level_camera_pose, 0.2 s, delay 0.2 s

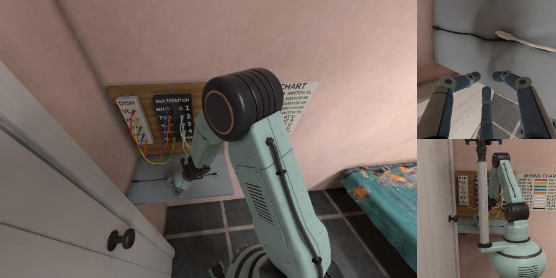R -160 654 339, -49 87 8, 84 50 -21, 26, tips 0 -21 146, 18 10 147, -18 11 147. Base. Head -25 43. Camera 1544, 0 69 73, 100 0 0
R460664335451587508584550479026t500500500i500500500m500500500 B500500500 E500500

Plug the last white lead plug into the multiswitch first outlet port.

R458666357446583511582555488026m501500500
